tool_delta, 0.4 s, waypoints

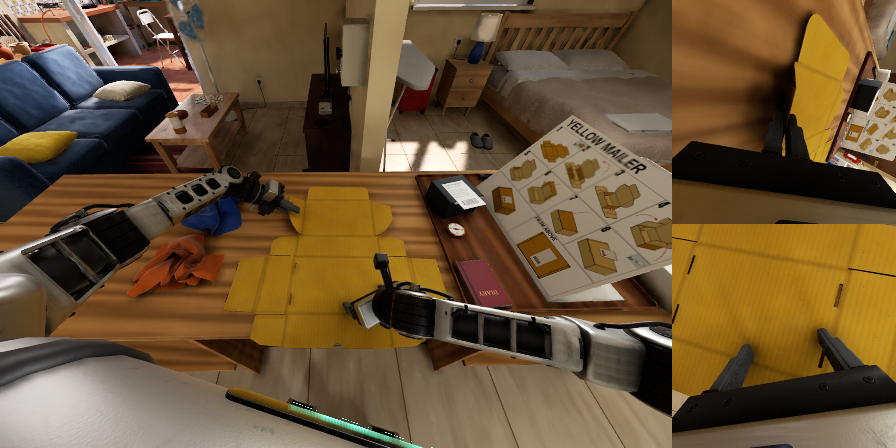R 70 530 214, -23 86 46, 90 0 44, 88. L -132 515 491, 71 69 14, 70 -71 -2, 6. Base. Head 14 50. Camera 1348, 0 76 65, 100 0 0

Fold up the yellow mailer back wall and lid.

R493499508500498500501 L487532463478521531502 B500500500 E499500
